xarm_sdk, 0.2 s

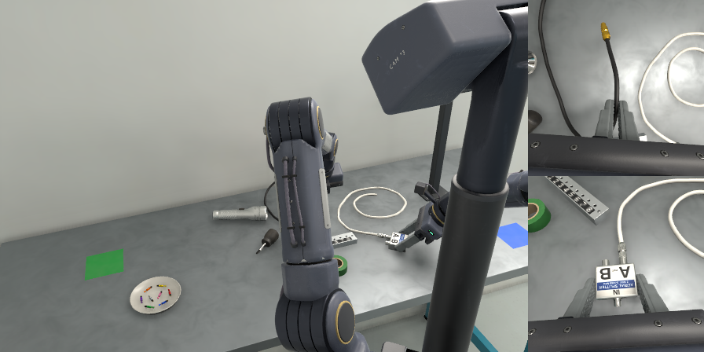R 553 114 20, -1 64 -77, 100 1 0, 54. L 565 347 97, 34 10 -93, 47 -88 8, 6. Camera -459 33 802, 78 37 -50, 40 -92 -6
right.set_servo_cartesian([552.8, 114.0, 20.4, -179.8, -40.1, 90.3])
right.set_gripper_position(419)
left.set_servo_cartesian([564.9, 346.9, 97.4, 175.1, -20.3, 30.1])
left.set_gripper_position(49)

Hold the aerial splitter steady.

right.set_servo_cartesian([552.7, 113.9, 20.5, -179.9, -40.1, 90.3])
right.set_gripper_position(343)
left.set_servo_cartesian([574.0, 338.8, 57.2, 178.9, -21.7, 27.3])
left.set_gripper_position(2)
